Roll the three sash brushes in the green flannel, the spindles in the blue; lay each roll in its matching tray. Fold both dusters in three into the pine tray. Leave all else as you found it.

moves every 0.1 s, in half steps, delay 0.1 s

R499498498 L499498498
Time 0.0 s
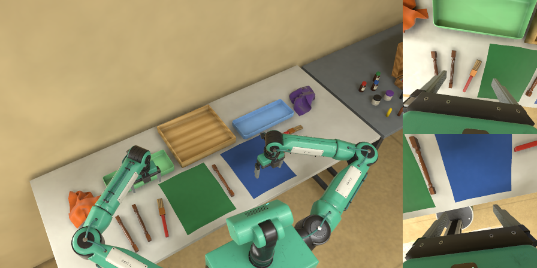C549 R575852491499600501588500547110e666811480 L440848468500600500588500547110e403806383

B501496500
B504485500
B507470500
B510457500
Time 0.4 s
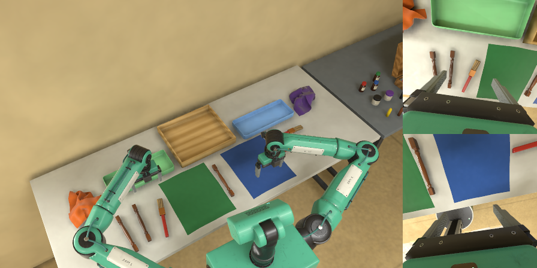C549 R580851496500600501588500547110e670811484 L445848473501600500588499547110e408806388

B512447500
R506500500 B513442500
L501498498 B513443500
B512449500
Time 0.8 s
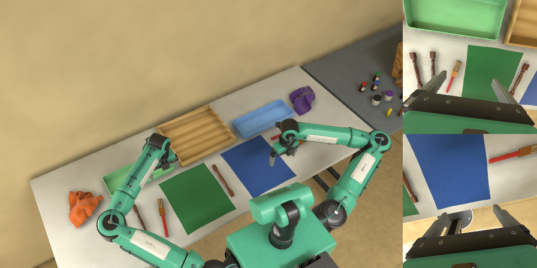C549 R600852513499600500588501547110e689811500 L465848491500600499588500547110e426806403

B510458500
B507470500
B503485499
hold
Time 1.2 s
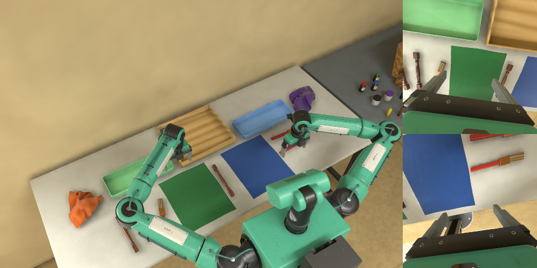C549 R608852520499600500588501547110e699811509 L473848498500600499588501547110e436806412

hold
hold
hold
hold
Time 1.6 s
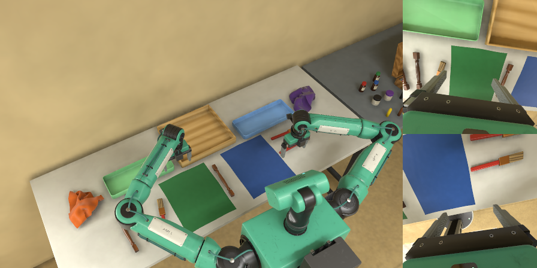C549 R608852519499600500588500547110e699811509 L473848497500600500588500547110e436806412

hold
hold
hold
hold
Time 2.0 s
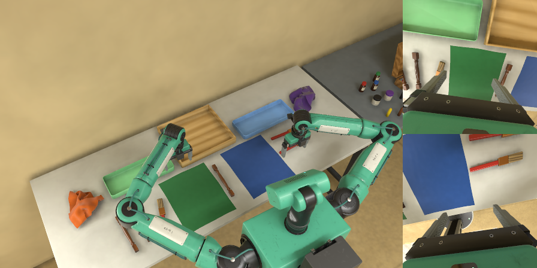C549 R608852519499600500588500547110e699811509 L473848497500600500588500547110e436806413

hold
R504502505500508500497 L497504490500502500497
R506508513500516500500 L494510481500502500492
R508514520500526500495 L489516470500504500500
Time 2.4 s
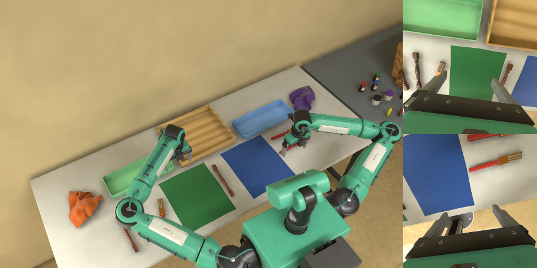C549 R608853521499600500592501540102e699812508 L472850495500600500589500546102e435807411

R508518527500532500489 L486520462500504500494
R509520531502536499500 L485524459500504500500
R511520530502536499494 L485524459500506500494
R511520530500536500500 L485524459500506500500
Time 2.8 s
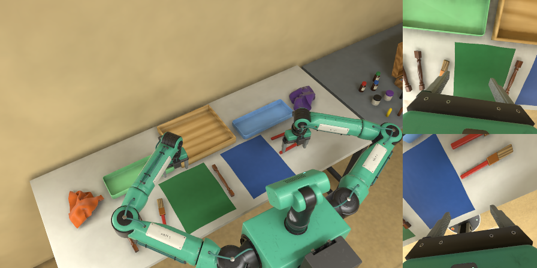C549 R611858528500600500599500515090e701814508 L469855487500600500591500542090e432810403

R511520530500538500495 L485522459500506500495
R511520530502538499500 L485522459500504500500
R511520530502536499494 L485524459500504500494
R512520532500536500500 L485524459500506500500
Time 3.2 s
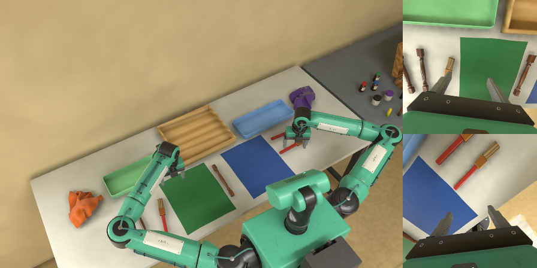C549 R612862534500600501600500490079e701816507 L466860480500600500592500539079e429813394

R512520532500536500494e500498500 L486522460500506500494
R511520530500536500500 L486522460500506500500e492508461
R509518531502536499495 L485524459500504500495
R511520530502536499500 L483524459500504500500
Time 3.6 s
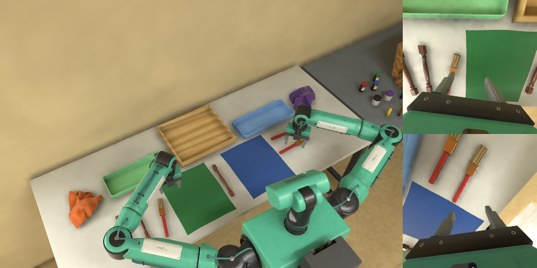C549 R615866541500600500593500464068e701816507 L463865471500600500593500536068e427816385

R511520530500536500494 L486524460500506500494
R512520532500536500500 L485524459500506500500
R511520530502536499494 L485522459500504500494
R511520530502536499500 L485522459500504500500
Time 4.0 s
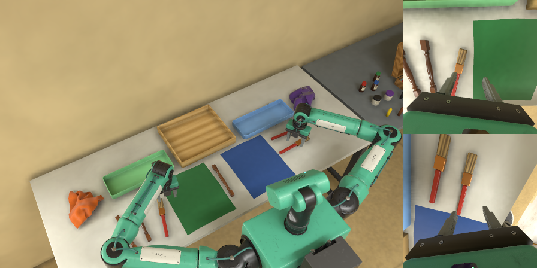C549 R617871548500600500580500441056e701817508 L460870463500600500595500532056e426819376

R511518530500536500495 L486524460500506500495
R511520530500536500500 L486524460500506500500
R511520530500536500497 L486522460500504500497
R508516525502530499500 L489518466500504500500
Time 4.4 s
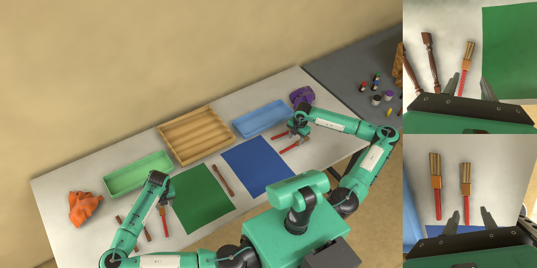C549 R619875555500600499562500421048e700819509 L457875455500600500596500528048e426821366

R505510517502520499500 L492514475
R505504509500510500500 L496506487500502500500
R502500501500504500500
hold
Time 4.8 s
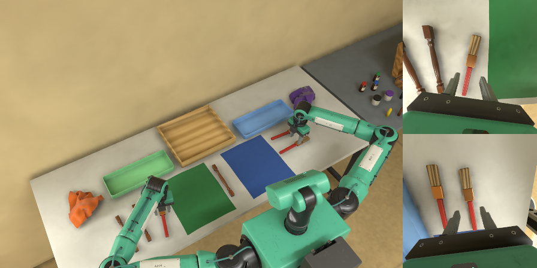C549 R620877558500600500554500416048e699819509 L455877452500600500596500527048e427822363

hold
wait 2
R501496498
L501498498
hold
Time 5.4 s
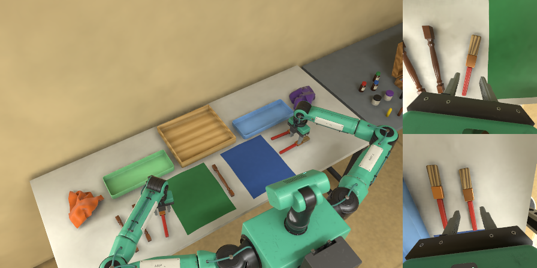C549 R620877558500600500554500416048e699819509 L455877452500600500596500527048e427822363

hold
hold
R503540495500500500488 L496538501500502500488
R505574494 L492572502e499514509
R505560494 L494560500
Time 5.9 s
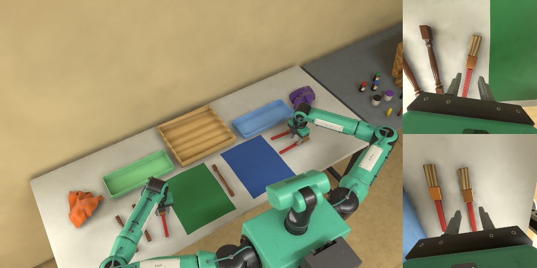C549 R621887557500600500554499416036e700821509 L454887452500600500597500526036e427824363

R501520498
L501500496500500500500
hold
R500498500501502502500
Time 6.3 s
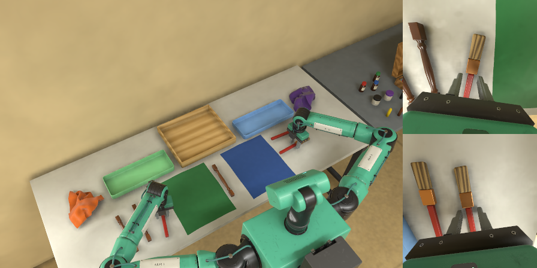C549 R621888557500600500554500416036e700822509 L454887452500600500597500526036e427824363

R500498500
R501498498500500500500
hold
hold
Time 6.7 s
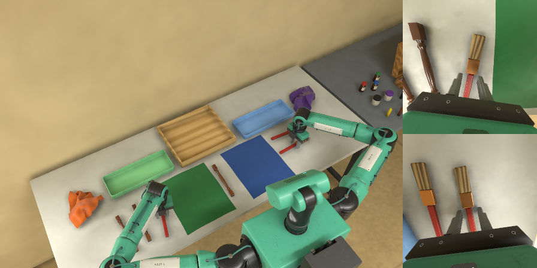C549 R621888557500600500553500415036e700822509 L454887452500600500597500526036e427824363

hold
R500502500
R500504500
R499506498
R501506498
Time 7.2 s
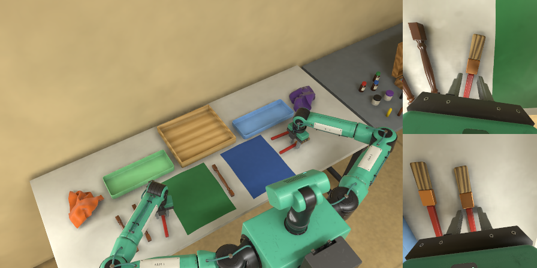C549 R621889557500600500553500415036e700822509 L454887452500600500597500526036e427824363

R501506498
R501504498
R501504498
R501506498
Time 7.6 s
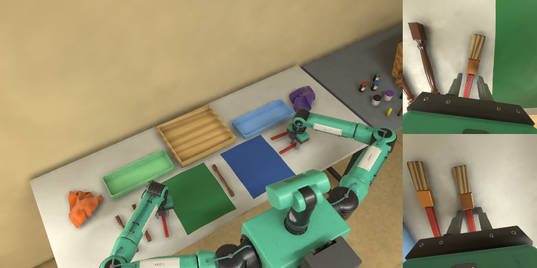C549 R621890557500600500553500415036e700822509 L454887452500600500597500526036e427824363

R501498498
hold
R500498500
hold
